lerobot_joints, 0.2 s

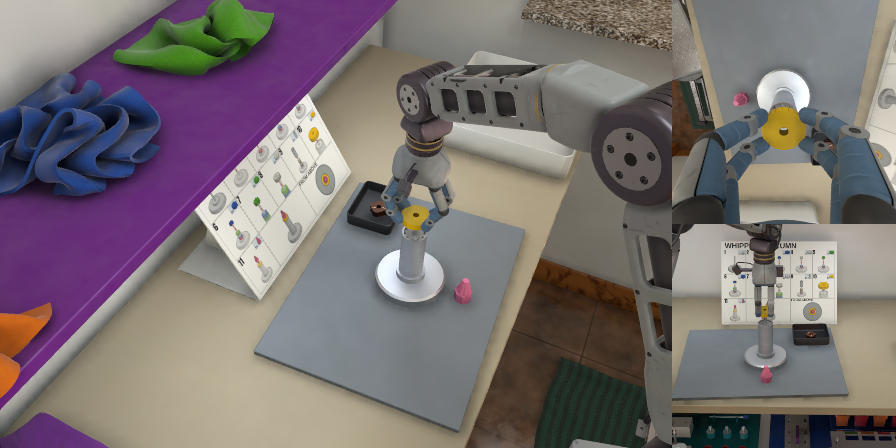R joints 46 25 92 0 64 -32, 692 -403 1033, 0 1 -100, 97 -23 0, 32, tips 19 -24 146, 18 24 147, -18 24 146, -18 -25 146. Torso joints 369. Base. Camera 669 422 1821, 14 -69 -71, -98 -19 -1
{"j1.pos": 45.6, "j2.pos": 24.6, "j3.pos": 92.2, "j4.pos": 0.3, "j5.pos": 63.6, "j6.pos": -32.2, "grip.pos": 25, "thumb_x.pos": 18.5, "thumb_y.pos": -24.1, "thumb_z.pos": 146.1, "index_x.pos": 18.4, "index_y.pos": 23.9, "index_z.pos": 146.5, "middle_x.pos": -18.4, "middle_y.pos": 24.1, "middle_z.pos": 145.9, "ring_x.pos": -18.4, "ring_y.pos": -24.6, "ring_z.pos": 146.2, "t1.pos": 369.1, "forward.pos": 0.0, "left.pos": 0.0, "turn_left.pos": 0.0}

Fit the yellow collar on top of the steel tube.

{"j1.pos": 45.8, "j2.pos": 24.7, "j3.pos": 92.3, "j4.pos": 0.3, "j5.pos": 63.5, "j6.pos": -32.5, "grip.pos": 13, "thumb_x.pos": 18.5, "thumb_y.pos": -13.2, "thumb_z.pos": 142.6, "index_x.pos": 20.4, "index_y.pos": 7.1, "index_z.pos": 141.6, "middle_x.pos": -16.4, "middle_y.pos": 8.4, "middle_z.pos": 141.1, "ring_x.pos": -16.4, "ring_y.pos": -8.4, "ring_z.pos": 141.1, "t1.pos": 369.1, "forward.pos": 0.1, "left.pos": 0.1, "turn_left.pos": 0.0}
